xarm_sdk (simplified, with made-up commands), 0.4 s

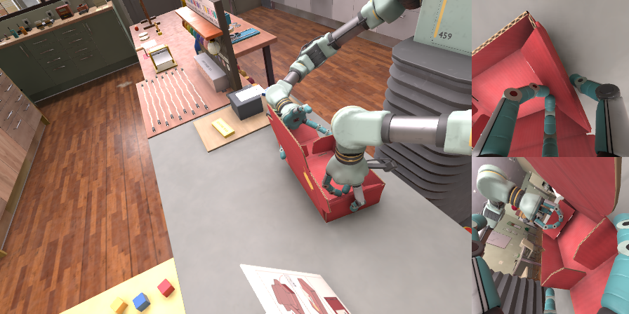R 520 -91 103, 10 99 -11, -1 -11 -99, 142, tips 0 -101 133, 89 51 135, -89 51 135. L 550 101 49, 0 -4 -100, 11 99 -4, 27, tips 0 43 149, 8 -6 141, -9 -6 141. Base. Camera 864 428 650, -14 -72 -68, -89 39 -23
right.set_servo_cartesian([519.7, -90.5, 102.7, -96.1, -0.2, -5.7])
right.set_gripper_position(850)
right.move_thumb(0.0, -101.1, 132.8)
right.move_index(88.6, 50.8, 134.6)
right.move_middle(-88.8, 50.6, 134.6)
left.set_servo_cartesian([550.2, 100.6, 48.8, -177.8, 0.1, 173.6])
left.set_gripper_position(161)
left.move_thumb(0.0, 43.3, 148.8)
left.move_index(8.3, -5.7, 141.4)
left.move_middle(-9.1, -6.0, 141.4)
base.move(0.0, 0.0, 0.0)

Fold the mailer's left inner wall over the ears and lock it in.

right.set_servo_cartesian([519.0, -90.3, 103.1, -96.1, -0.1, -5.6])
right.move_thumb(0.0, -94.2, 137.5)
right.move_index(79.4, 45.9, 139.8)
right.move_middle(-79.5, 45.7, 139.8)
left.set_servo_cartesian([556.2, 105.7, 33.2, -179.9, -0.1, 173.5])
left.set_gripper_position(62)
left.move_thumb(0.0, -10.4, 124.3)
left.move_index(-18.7, 10.2, 116.9)
left.move_middle(18.0, 10.4, 117.8)
base.move(0.0, 0.1, 0.0)
